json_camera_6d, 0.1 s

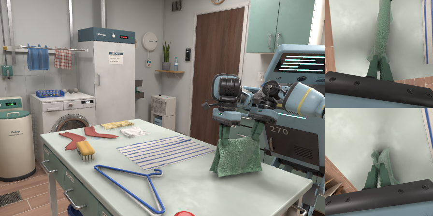R 232 128 888, -6 99 13, -38 -14 92, 8. L 378 119 961, -39 92 -4, -38 -12 92, 8. Base. Camera 1300, 3 -98 -20
{"right": {"position": [0.232, 0.128, 0.888], "rotation": [-0.924, -0.009, -0.382, -0.376, -0.144, 0.915], "gripper": 0.008}, "left": {"position": [0.378, 0.119, 0.961], "rotation": [-0.838, -0.374, -0.397, -0.379, -0.123, 0.917], "gripper": 0.008}, "base": [0.000, 0.000, 0.000]}

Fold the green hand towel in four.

{"right": {"position": [0.223, 0.114, 0.896], "rotation": [-0.961, -0.029, -0.275, -0.269, -0.131, 0.954], "gripper": 0.005}, "left": {"position": [0.378, 0.110, 0.948], "rotation": [-0.878, -0.377, -0.293, -0.271, -0.112, 0.956], "gripper": 0.005}, "base": [0.000, 0.000, 0.000]}
